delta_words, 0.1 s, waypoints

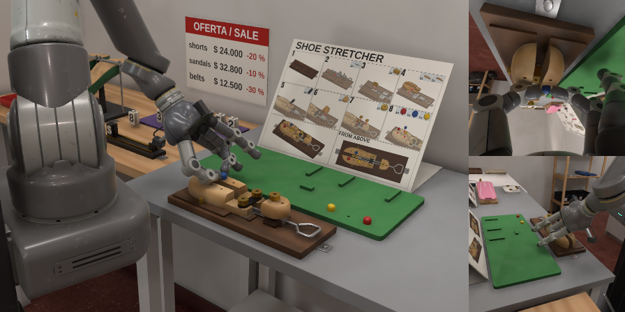R -21 487 1051, 58 76 -30, 49 -3 87, 13, tips 0 -20 158, 30 96 175, 0 17 161, -30 97 175. Camera 547, 0 39 92, 100 -1 0

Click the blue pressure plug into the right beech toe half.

R up 2 away 1 tipaway 1 tipleft 1 open 1t500500500i500526484m500500500r500525483
